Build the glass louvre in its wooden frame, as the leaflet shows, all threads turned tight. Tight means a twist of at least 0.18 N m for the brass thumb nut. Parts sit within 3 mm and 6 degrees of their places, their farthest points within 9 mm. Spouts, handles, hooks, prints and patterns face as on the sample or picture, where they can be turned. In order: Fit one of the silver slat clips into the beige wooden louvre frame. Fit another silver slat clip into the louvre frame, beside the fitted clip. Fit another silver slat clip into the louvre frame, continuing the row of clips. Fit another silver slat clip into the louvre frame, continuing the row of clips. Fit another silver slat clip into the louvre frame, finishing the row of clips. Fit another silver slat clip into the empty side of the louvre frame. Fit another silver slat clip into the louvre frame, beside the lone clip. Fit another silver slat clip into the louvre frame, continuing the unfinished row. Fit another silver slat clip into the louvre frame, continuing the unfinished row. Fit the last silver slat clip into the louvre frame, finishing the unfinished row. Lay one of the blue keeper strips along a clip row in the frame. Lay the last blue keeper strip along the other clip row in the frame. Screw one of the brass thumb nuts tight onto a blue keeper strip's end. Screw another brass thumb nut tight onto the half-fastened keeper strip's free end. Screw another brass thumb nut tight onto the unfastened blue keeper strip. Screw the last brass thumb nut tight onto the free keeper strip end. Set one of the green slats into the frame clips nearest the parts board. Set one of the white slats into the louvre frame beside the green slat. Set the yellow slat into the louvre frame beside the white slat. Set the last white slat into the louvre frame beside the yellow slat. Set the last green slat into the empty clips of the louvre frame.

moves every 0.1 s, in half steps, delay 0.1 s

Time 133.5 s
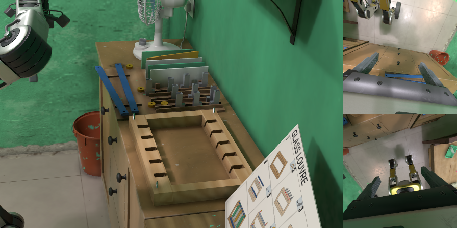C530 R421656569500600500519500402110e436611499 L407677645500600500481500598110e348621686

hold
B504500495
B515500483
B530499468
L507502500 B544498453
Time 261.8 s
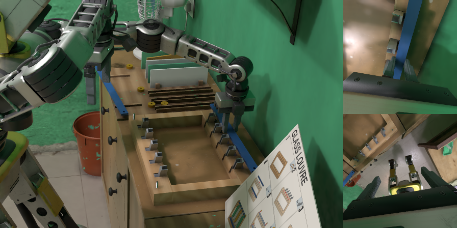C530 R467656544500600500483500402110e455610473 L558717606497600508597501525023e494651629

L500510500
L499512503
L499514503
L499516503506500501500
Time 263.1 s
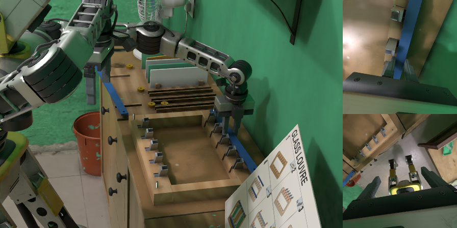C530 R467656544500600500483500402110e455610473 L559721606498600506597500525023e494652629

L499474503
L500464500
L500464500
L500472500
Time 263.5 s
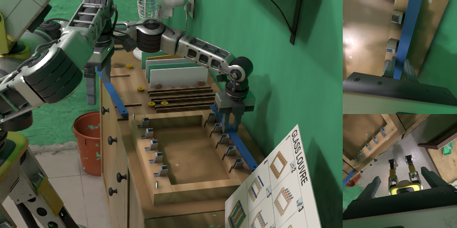C530 R467656543500600500483500402110e455610473 L559716606497600509597500525023e494650629

L499484498
L499494498
L500498500
hold
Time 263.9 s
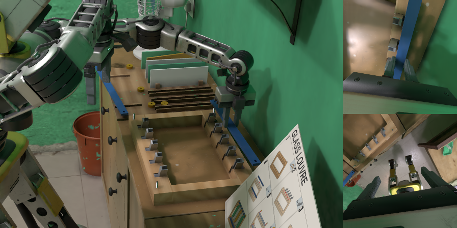C530 R467656544500600500483500402110e455610473 L558712606497600508597500525023e494648629

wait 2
L499502498
L499506498501502502500
L499510498502502503500
L499512498502502503500
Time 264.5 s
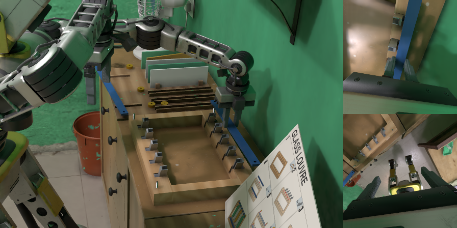C530 R467656544500600500483500402110e455610473 L558713606497600509597501524023e494648629

L497512499
L498512501
L500510500
L500510500
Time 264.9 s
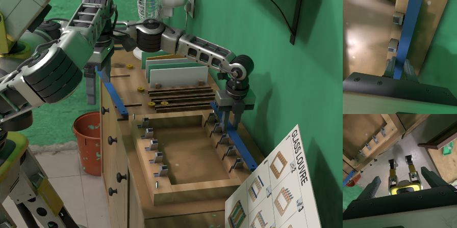C530 R467656544500600500483500402110e455610473 L558716606496599510597502524023e494650628

L500512500
L500512500
L500512500
L500510500
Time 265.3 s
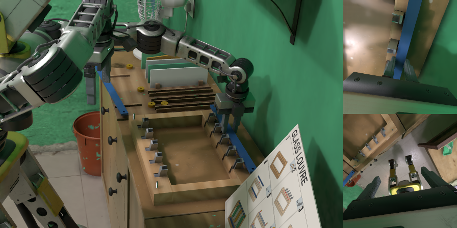C530 R467656544500600500483500402110e455610473 L558718606496599510597502524023e494651627

L500510500
L502512499
L500512500
L500512500
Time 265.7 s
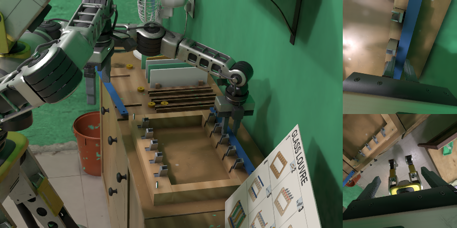C530 R467656544500600500483500402110e455610473 L558721606496599510597502524023e494653627

L500512500
L500512500
L500510500
L500510500
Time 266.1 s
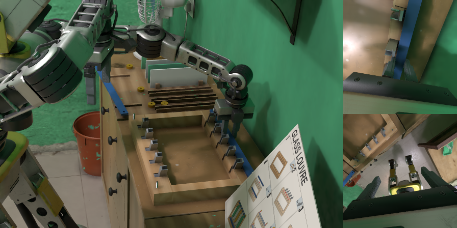C530 R467656544500600500483500402110e455610473 L558723606496599511597502523023e494654626

L500500500500500500500
hold
hold
hold
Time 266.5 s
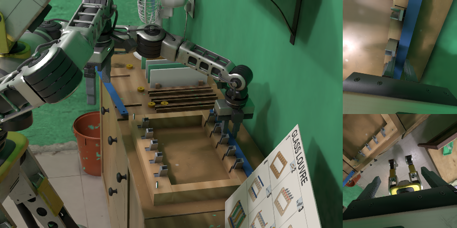C530 R467656544500600500483500402110e455610473 L558723606496599511597501523023e495654626

hold
hold
L500500500497500499510
L500500500497500499509
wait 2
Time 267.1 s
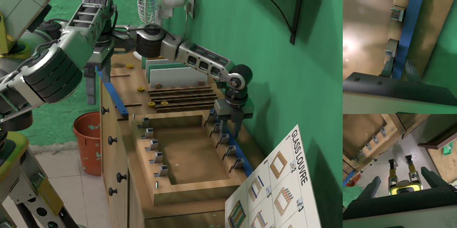C530 R467656544500600500483500402110e455610473 L558723606496599510597502523032e494654627

hold
L500490500
L500474500
L495446503500504500500
L487424509500512500500
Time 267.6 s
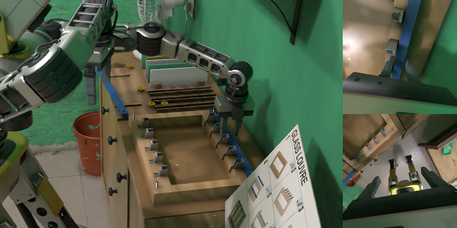C530 R467656544500600500483500402110e455610473 L558719606496599510597502523032e494653627

L468436524499532503500
L440474540499556503500
L422502552498572504510
L414508558499582506500
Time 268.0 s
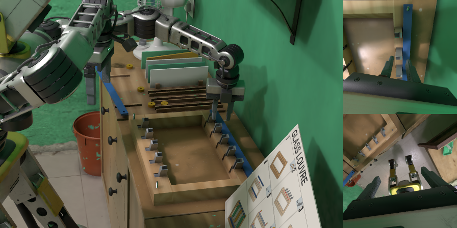C530 R467656543500600500483500402110e455610473 L549709612498599510600502494032e490645640

L411510557499586506500
L409512558497586507500
L409512558497586507500
L409512558497586507500
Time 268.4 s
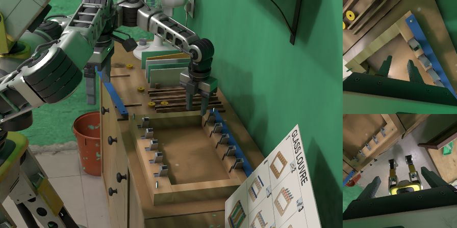C530 R467656544500600500483500402110e455610473 L530711625501600509577505437042e477644663

L408512557499586506500
L409510558499586506500
L409510558497586507500
L411510557497586507500
